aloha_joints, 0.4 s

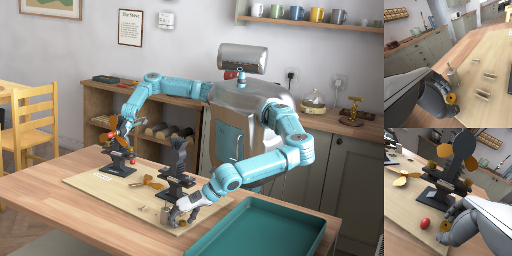R joints 108 58 -113 103 83 -31 34, 567 -221 28, -9 26 -96, 94 34 0, 37, tips 15 21 124, 21 73 125, 4 73 125. L joints 97 62 -98 75 113 -39 -4, 626 361 28, -6 -34 -94, -98 18 -1, 37, tips 15 -21 125, 21 -73 125, 4 -73 125. Torso joints 199. Base. Camera 1312 1338 707, -55 -78 -29, -83 56 7
[1.685, 1.080, -1.706, 1.308, 1.980, -0.675, -0.061, 0.39, 0.015, -0.021, 0.125, 0.021, -0.073, 0.125, 0.004, -0.073, 0.125, 1.892, 1.019, -1.974, 1.798, 1.441, -0.547, 0.591, 0.38, 0.015, 0.021, 0.124, 0.021, 0.073, 0.125, 0.004, 0.073, 0.125, 0.199, 0.000, 0.000, 0.000]

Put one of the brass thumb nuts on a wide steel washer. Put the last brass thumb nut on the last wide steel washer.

[1.685, 1.080, -1.706, 1.307, 1.981, -0.676, -0.062, 0.21, 0.015, -0.030, 0.125, 0.021, -0.063, 0.126, 0.004, -0.065, 0.126, 1.892, 1.019, -1.974, 1.798, 1.443, -0.547, 0.590, 0.24, 0.015, 0.029, 0.125, 0.021, 0.066, 0.125, 0.004, 0.066, 0.125, 0.199, 0.000, 0.000, 0.000]
